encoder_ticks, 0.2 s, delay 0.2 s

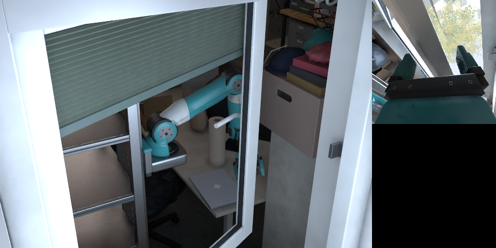R joints 7 58 123 77 21 -69, 480 -376 1203, -46 -86 -21, 82 -50 26, 90. Torso joints 939. Camera -396 -1608 2189, 39 80 -46, 90 -45 -2
2123,2706,3448,2923,2287,1265,90,939

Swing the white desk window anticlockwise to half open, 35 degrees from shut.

2187,2806,3299,2922,2388,1135,90,939
